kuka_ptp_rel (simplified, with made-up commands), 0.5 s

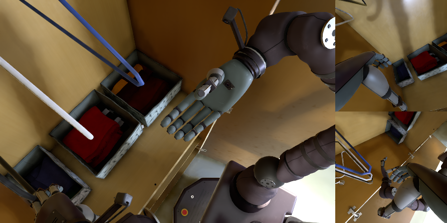R joints 0 -18 24 78 44 71 120, 375 -33 1661, 17 91 39, 33 32 -89, 90, tips 15 -11 139, 21 94 140, 4 94 141, -13 95 136, -27 98 121. L joints -9 -7 22 88 -34 69 28, 500 204 1441, 10 -1 -99, -99 -1 -10, 114, tips 15 24 137, 21 -109 141, 4 -109 140, -13 -110 136, -28 -111 118. Torso joints 578. Camera 322 110 1993, 21 -35 -91, -86 -50 0

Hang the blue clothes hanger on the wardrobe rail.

END
